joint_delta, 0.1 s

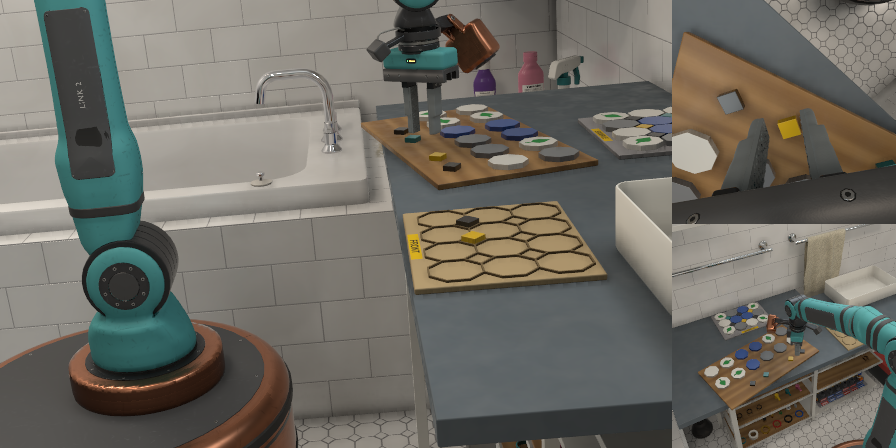R joints 15 -7 120 0 66 -50, 543 -128 74, 0 -1 -100, -58 81 -1, 28. Camera 16 -1504 415, 24 92 -32, 95 -29 -9

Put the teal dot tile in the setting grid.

R430503500508499547500
